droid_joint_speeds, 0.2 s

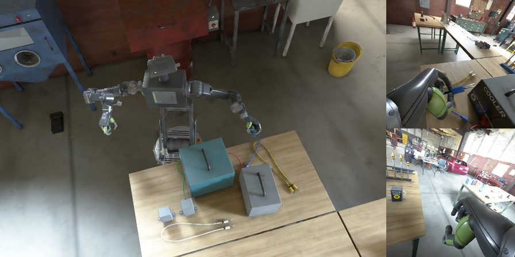R joints 51 78 -10 137 71 -90 72, 402 -301 367, 34 24 -91, 91 -34 26, 16, tips 17 25 106, 17 68 107, 6 44 74, -10 40 66, -21 39 59. L joints -24 52 60 125 30 -95 104, 324 618 260, 72 10 -69, 23 -97 9, 0, tips 16 -36 106, 21 -54 109, 6 -45 62, -10 -43 55, -22 -42 51. Torso joints 476. Base. Camera 1325 390 2040, -50 -9 -86, -7 100 -6

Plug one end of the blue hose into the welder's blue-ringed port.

[-0.01, 0.01, 0.00, 0.00, 0.00, 0.01, 0.00, 0.84, 0.000, 0.000, 0.000, 0.000, 0.000, 0.000, 0.000, 0.000, 0.000, 0.000, 0.000, 0.000, 0.000, 0.000, 0.000, 0.01, 0.12, -0.55, -0.25, -0.02, 0.07, 0.20, 0.99, -0.003, -0.008, -0.008, 0.000, 0.009, -0.008, 0.000, 0.000, 0.000, 0.000, 0.000, 0.000, 0.000, 0.000, 0.000, 0.001, 0.000, 0.000, 0.00]
